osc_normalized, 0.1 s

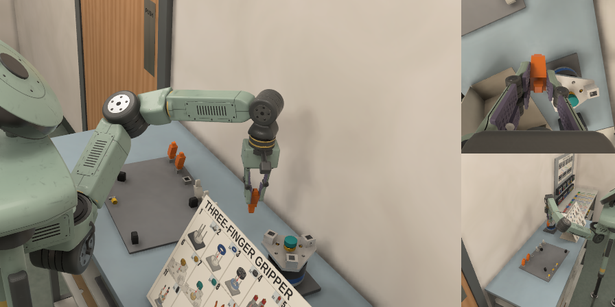R 702 -47 209, 0 0 -100, 90 -44 0, 21. Base. Camera -15 -936 1014, 49 70 -52, 84 -53 9

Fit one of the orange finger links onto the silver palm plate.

[-0.005, -0.169, 0.031, 0.001, -0.004, -0.040, 0.83, 0.000, 0.000, 0.000]
